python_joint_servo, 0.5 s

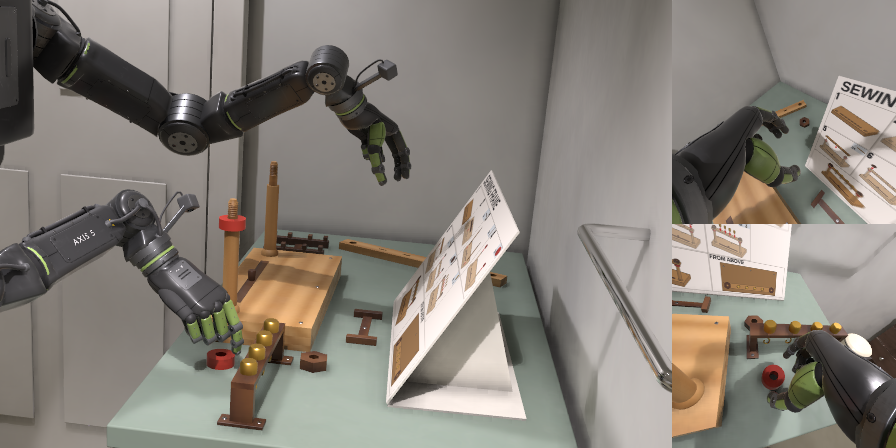R joints 29 15 -69 103 -8 -88 105, 436 13 43, 18 30 -94, 87 -49 1, 40, tips 15 9 124, 15 85 125, 6 44 74, -10 41 65, -21 39 59. L joints 53 28 -26 77 9 -92 81, 654 355 244, 31 -15 -94, -41 -91 1, 54, tips 15 -13 124, 24 -81 125, 7 -81 125, -10 -41 66, -22 -39 59. Torso joints 461. Base. Camera 736 -1162 547, -11 96 -25, 99 13 7
right.servo_j([0.514, 0.254, -1.209, 1.794, -0.135, -1.532, 1.839])
right.gripper.move(0.040)
right.move_thumb(0.015, 0.009, 0.124)
right.move_index(0.015, 0.085, 0.125)
right.move_middle(0.006, 0.044, 0.074)
right.move_ring(-0.010, 0.041, 0.065)
right.move_little(-0.021, 0.039, 0.059)
left.servo_j([0.919, 0.495, -0.446, 1.353, 0.156, -1.609, 1.413])
left.gripper.move(0.054)
left.move_thumb(0.015, -0.013, 0.124)
left.move_index(0.024, -0.081, 0.125)
left.move_middle(0.007, -0.081, 0.125)
left.move_ring(-0.010, -0.041, 0.066)
left.move_little(-0.022, -0.039, 0.059)
torso.move(0.461)
base.move(0.000, 0.000, 0.000)

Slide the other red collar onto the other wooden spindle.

right.servo_j([0.513, 0.228, -1.241, 1.691, -0.155, -1.459, 1.882])
right.gripper.move(0.031)
right.move_thumb(0.015, 0.015, 0.124)
right.move_index(0.015, 0.078, 0.125)
right.move_middle(0.006, 0.043, 0.074)
right.move_ring(-0.010, 0.041, 0.066)
left.servo_j([0.919, 0.495, -0.446, 1.353, 0.156, -1.610, 1.413])
left.move_ring(-0.010, -0.041, 0.065)
left.move_little(-0.021, -0.039, 0.059)
